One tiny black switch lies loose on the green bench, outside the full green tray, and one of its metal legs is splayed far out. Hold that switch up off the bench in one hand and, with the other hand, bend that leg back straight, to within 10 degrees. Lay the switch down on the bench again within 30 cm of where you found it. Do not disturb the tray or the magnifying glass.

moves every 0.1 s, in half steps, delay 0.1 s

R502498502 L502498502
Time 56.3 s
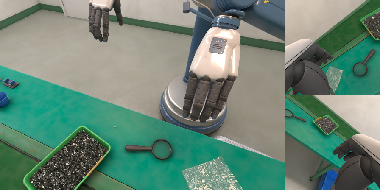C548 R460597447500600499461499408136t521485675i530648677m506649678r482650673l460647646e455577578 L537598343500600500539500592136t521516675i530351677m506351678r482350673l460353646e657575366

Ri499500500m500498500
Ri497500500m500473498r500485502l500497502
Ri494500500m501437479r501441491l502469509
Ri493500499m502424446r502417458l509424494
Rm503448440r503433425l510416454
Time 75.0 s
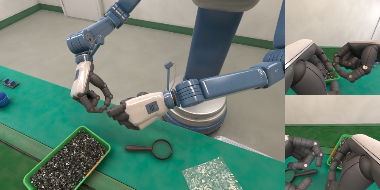C548 R461628352557576470454500411000t524555655i528574657m509564589r486561580l469559573e458604506 L470626354426555539561528574015t524459655i525408657m509438605r486443594l469444585e637607391

hold
hold
hold
L499502508496496501500
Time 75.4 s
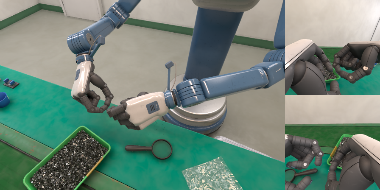C548 R461628352557576470454500411000t524555655i528574657m509564589r486561580l469559573e458604506 L470625353426555539561528574015t524459655i525408657m509438605r486443594l469444585e638607391

L494506513492492501500
L493508517490490500500
L492506515490490500500
L492506515490490502500
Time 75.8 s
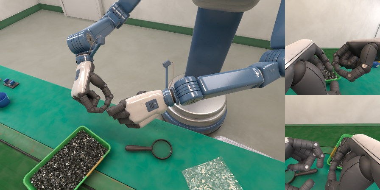C548 R461628352557576470454500411000t524555655i528574657m509564589r486561580l469559573e458604506 L469627355425557533557532576015t524459655i525408657m509438605r486443594l469444585e637611396

L492508515490488502500e479530548
L494508515488488502500e478530550
Rt503514492 L494504513490490502500e476528550
L497504509494494501500e481516533
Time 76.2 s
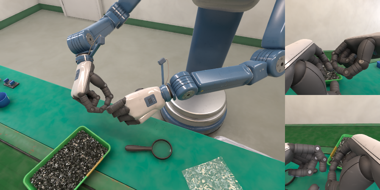C548 R461628352557576470454500411000t524555655i528574657m509564589r486561580l469559573e458604506 L467629357422558524552537577015t524459655i525408657m509438605r486443594l469444585e633618407

Le487504510
hold
hold
L500496502
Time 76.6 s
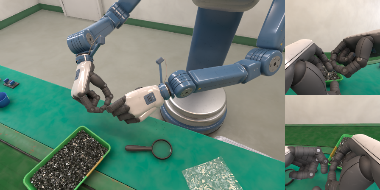C548 R461628352557576470454500411000t525555655i528574657m509564589r486561580l469559573e458604506 L466630357421559519549540577015t524459655i525408657m509438605r486443594l469444585e632621411

L496498503500500498500
hold
L498500502500500500500
L500500500503502504500i499500500
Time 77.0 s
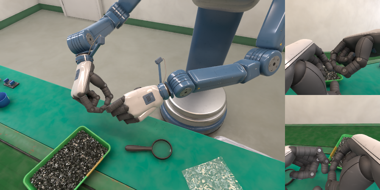C548 R461628352557576470454500411000t524555655i528574657m509564589r486561580l469559573e458604506 L466630357422559519549540577015t524459655i525408656m509438605r486443594l469444585e631621411

L502500500507506507500
L502500498514512510500i499499501e521448418
R504496499 L500498498516514512500e528418384
L500496498516514512500
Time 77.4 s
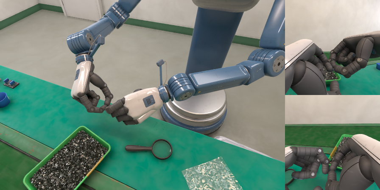C548 R461628352557576470454500411000t524555655i528574657m509564589r486561580l469559573e458604506 L465630358420556524550539577015t524459654i524408656m509438605r486443594l469444585e633617404

L502496502513512508500
L502498500511510506500
R506498501 L501496504509508505500i499498501e480368398
L506498497507508503500e472368413
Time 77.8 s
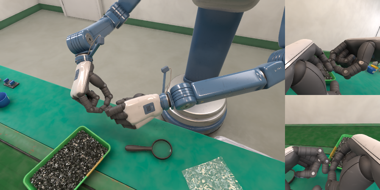C548 R461628352557576470453500412000t524555655i528574657m509564589r486561580l469559573e458604506 L465630358419545537554535577015t524459654i525409656m509438605r486443594l469444585e637598383

R506498501 L508498497504506501500i499497502
hold
Rt503514491i500492496
R502496502 L503494506i500500499
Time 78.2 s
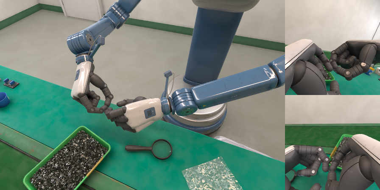C548 R461629352557576470454500411000t524555655i528574657m509564589r486561580l469559573e458604506 L465631356419542541555533576016t524459654i524407657m509438605r486443594l469444585e635583373

Li500500499
Li500501499
Li500501500
hold
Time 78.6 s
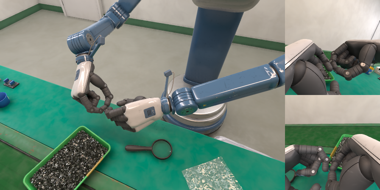C548 R461629352557576470453500411000t524555655i526574657m509564589r486561580l469559573e458604506 L465630357419543541556533576016t524460654i524407656m509438605r486443594l469444585e635582372

L503498504
L503498506
R502496502
L503496504
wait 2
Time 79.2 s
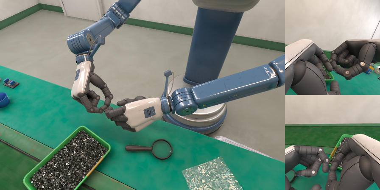C548 R461628352557576470454500411000t524555655i526574657m509564589r486561580l469559573e458604506 L465630357419543541556533576016t524460654i524407656m509438605r486443594l469444585e635582372

L501500504505502505500
L503500504509506509500
L502500500512510510500
L504500499512512510500
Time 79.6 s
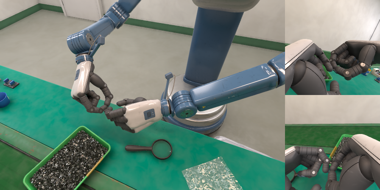C548 R461628352557576470454500411000t524555655i526574657m509564589r486561580l469559573e458604506 L465631357419537545557532576016t524460654i524407656m509438605r486443594l469444585e632578371

L502500502511510508500
L502500502509508507500
L503496504505506503500e466484503
Rt504515491i501493497
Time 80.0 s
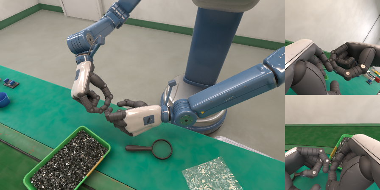C548 R461628352557576470454500411000t524555655i526574657m509564589r486561580l469559573e458604506 L465631357420529553560530574016t524459654i524408656m509438605r486443594l469444585e625572370

hold
hold
L500498502
L500500502
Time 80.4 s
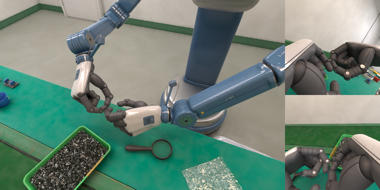C548 R461628352557576470454500411000t524555655i526574657m509564589r486561580l469559573e458604506 L465631357421529554560530574016t524459654i524408656m509438605r486443594l469444585e624570369

L500500502
L500500502
hold
Li500499501
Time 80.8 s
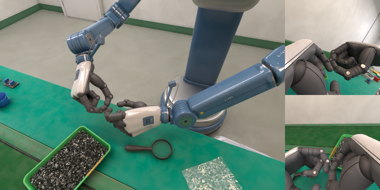C548 R461628352557576470454500411000t524555655i526574657m509564589r486561580l469559573e458604506 L465631357421529553560530574015t524459654i524408656m509438605r486443594l469444585e624570370

hold
hold
hold
hold
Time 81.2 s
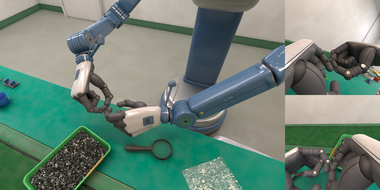C548 R461628352557576470454500411000t524555655i526574657m509564589r486561580l469559573e458604506 L465631357421529553560530574015t524459654i525408656m509438605r486443594l469444585e624570370

L500498502
hold
hold
L501498504
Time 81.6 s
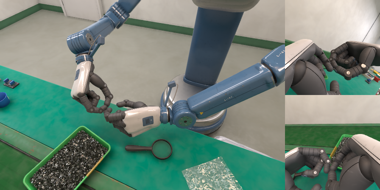C548 R461628352557576470454500411000t524555655i526574657m509564589r486561580l469559573e458604506 L465632357421529553560530574015t524459654i525408657m509438605r486443594l469444585e623570370

hold
hold
L502498502i499499501
hold
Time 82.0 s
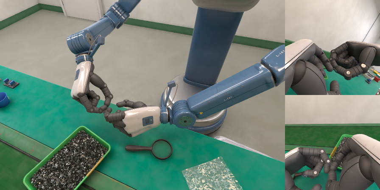C548 R461628352557576470454500411000t524555655i526574657m509564589r486561580l469559573e458604506 L465632357420529553560530574015t524459654i525408656m509438605r486443594l469444585e623570370

hold
L506496501
L510494498
L517494493
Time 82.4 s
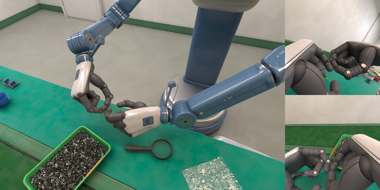C548 R461628352557576470454500411000t525556655i526575657m509564589r486561580l469559573e458604506 L465632357421529553560530574016t524459654i524407657m509438605r486443594l469444585e623570370

L523496492i500501499
L519500493
hold
hold
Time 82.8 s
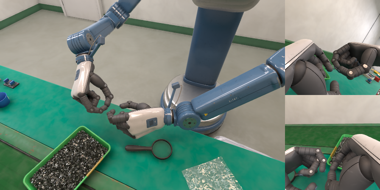C548 R461628352557576470454500411000t525556655i526575657m509564589r486561580l469559573e458604506 L468632355421529553560530574016t524459654i524407657m509438605r486443594l469444585e626570369

hold
hold
L504496501
hold
L504496499
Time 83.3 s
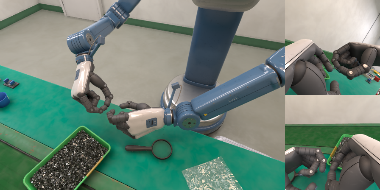C548 R461628352557576470454500411000t525556655i526575657m509564589r486561580l469559573e458604506 L468632356421529553561530574016t524459654i524407657m509438605r486443594l469444585e626570369

hold
hold
hold
hold
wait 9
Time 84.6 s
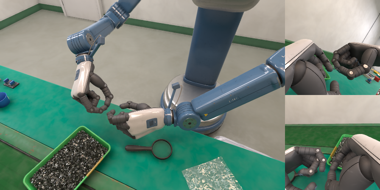C548 R461628352557576470454500411000t525556655i526575657m509564589r486561580l469559573e458604506 L468632355421529553561530574016t524459654i524407657m509438605r486443594l469444585e626570369

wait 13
Rt501515490
hold
hold
hold
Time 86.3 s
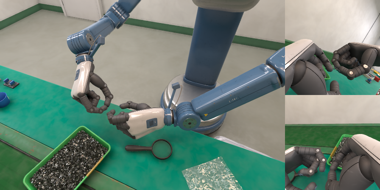C548 R461628352557576470454500411000t525556655i526575657m509564589r486561580l469559573e458604506 L468632355421529553561530574016t524459654i524407657m509438605r486443594l469444585e626570369

R504500501503504504500 L517488493
R504502501507510505500 L532480483
R506502501511516508500 L554472469
R506504501514520514500 L570470467e547466474
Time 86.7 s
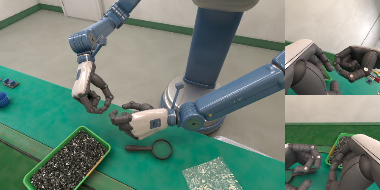C548 R461629352555578470451501413000t524556655i526575657m509564589r486561580l469559573e458604506 L471630353420529553560530574016t524459654i524407657m509438605r486443594l469444585e629568367

R506506501515524516500 L585472464e558464472
R506508499517526518500 L594476467e565466475
R508510499519528517500 L601482470e568470479
R508508499519528517500 L602484470e566470483
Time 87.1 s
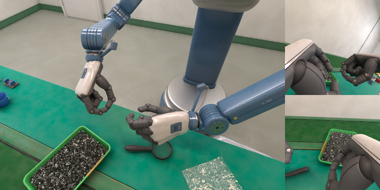C548 R461632352540587471435505425000t524556655i526575657m509564589r486561580l469559573e460605504 L489625345420529553560530574016t524459654i524407657m509438605r486443594l469444585e644562361

R508510499519526517500 L603490473e567472487
R506508497519526517500 L603490473e563472490
R506510497519528517500 L601490476e560472493
R506510497519528519500 L601492476e554472493
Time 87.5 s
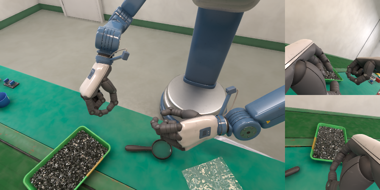C548 R461635352525594476420506440000t524556655i526575657m509564589r486561580l469559573e463607496 L510623339420529552560530574016t524459654i524407657m509438605r486443594l469444585e661556358

R508512499519526519500 L594492479e552474498
R508516497519526517500 L584494481e542478499
R506520497521528517500 L563494486e526484500
R506524497521528517500 L541496489e510490498
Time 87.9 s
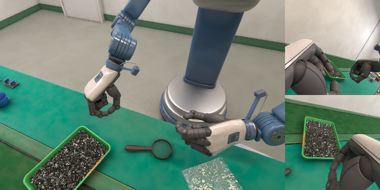C548 R461639352510598484409502458000t524556655i526575657m509564589r486561580l469559573e468608486 L529622334420529553560530574016t524459654i524407657m509438605r486443594l469444585e675551358

R506532497519528517500 L518496497
R504544497519526517500 L506498501
R504562499514516512500
R502568500507508507500
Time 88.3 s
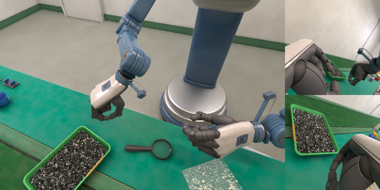C548 R461647351497600497403496476000t524556655i526575657m509564589r486561580l469559573e476608474 L532621333420529553560530574016t524459654i524407657m509438605r486443594l469444585e678549358

R501560504e517508493
R503540504e508502497
R501520504
hold
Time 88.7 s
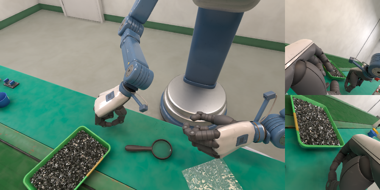C548 R461658352495600499403495478000t524556655i526575657m509564589r486561580l469559573e479610473 L532621333421529553560530574016t524459654i524407657m509438605r486443594l469444585e678549358

hold
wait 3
R498498502 L499498504
L497498505
hold
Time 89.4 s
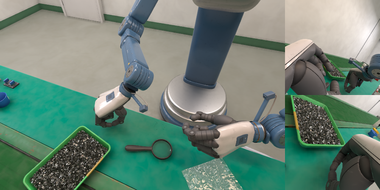C548 R461659352495600499403495477000t524556655i526575657m509564589r486561580l469559573e479610473 L532621333421529553561530574016t524459654i524407657m509438605r486443594l469444585e678549358

hold
hold
R500502502
R500508502
R500510502
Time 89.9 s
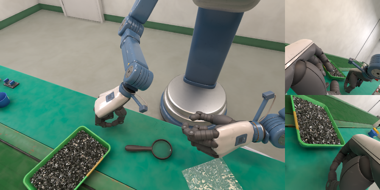C548 R461659352495600499403495478000t524556655i526575657m509564589r486561580l469559573e479610473 L532622334421529553561530574016t524459654i524407657m509438605r486443594l469444585e678549358

R500508502
R500504502
R500502502
hold
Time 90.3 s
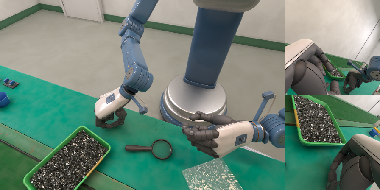C548 R461661352495600499403495477000t524556655i526575657m509564589r486561580l469559573e480611473 L532622334421529553561530574016t524459654i524407657m509438605r486443594l469444585e678549358

hold
hold
R500500502t502507496i501496499
R500502502t500501500i500499500l500500501
Rt500499500i500501500l500500501
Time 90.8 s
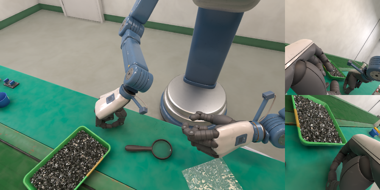C548 R461661352495600499403495477000t524556655i526575657m509564589r486561580l469559573e480611473 L532622334421529553560530574016t524459654i524407657m509438605r486443594l469444585e678549358

Rl501500500
Rt500499500i500502500l501500500
Rt500498500
Rt500495500i499506500m500500503r500499502l501498503
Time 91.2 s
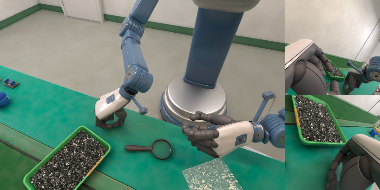C548 R461662352495600499403495478000t523555655i526576657m509564589r486561580l469559573e480611474 L532622334421529553560530574016t524459654i524407657m509438605r486443594l469444585e678549358

Rt501492499i499509499m500498510r500497508l501497504
Ri499508499m500498509r500498505l501497505
Rm500500504r500496506l501499507
Rt500499500m500500503r500497505
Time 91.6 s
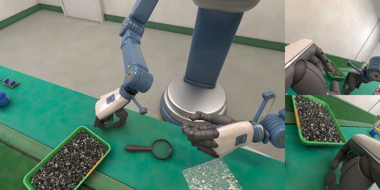C548 R461662352495600499403495477005t524548654i525585657m509562597r486559586l469556577e480611474 L532622334421529553561530574016t524459654i524407657m509438605r486443594l469444585e678549358

R500492502m500500503l501500505
R500482502r500500503
R500466502m500500503r500501502
R503450506m499500503r500501502l500500501
